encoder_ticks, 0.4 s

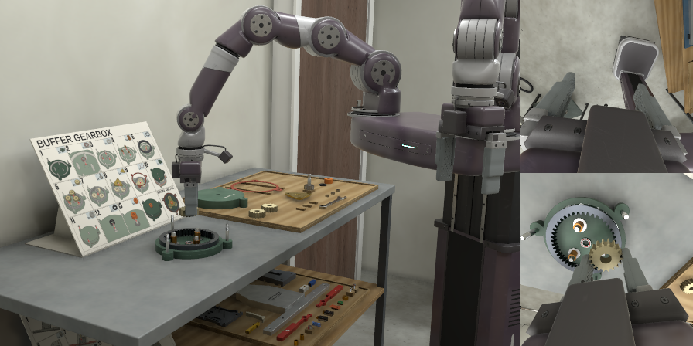R joints 16 59 10 81 0 30 6, 503 -312 90, -1 0 -100, -36 -93 0, 47. L joints 39 -5 28 128 0 29 -39, 248 341 274, 0 0 -100, 0 -100 0, 94. Torso joints 863. Base. Camera 973 1089 483, -41 -89 -20, -91 42 1
2225,2717,2166,2974,2043,2388,2116,47,2493,1989,2367,3507,2048,2376,1603,94,863,0,0,2048

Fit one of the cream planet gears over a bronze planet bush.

2175,2797,2120,2853,2051,2468,2153,37,2494,1987,2367,3509,2048,2376,1601,94,864,0,0,2048
